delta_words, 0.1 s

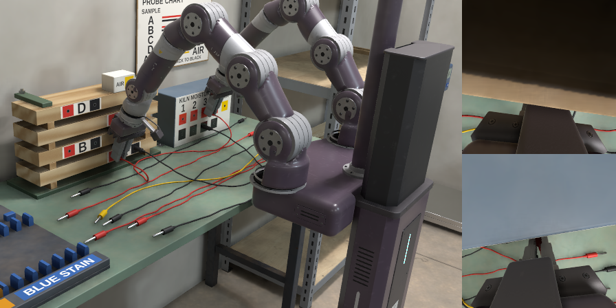R -27 550 1772, -29 93 21, 59 0 81, 13. L -271 594 1444, -30 93 22, 59 0 81, 13. Base. Camera 651, 3 37 93, 100 -7 0

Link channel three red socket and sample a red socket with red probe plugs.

R right 0 open 15 L left 1 up 1 tipaway 0 open 11
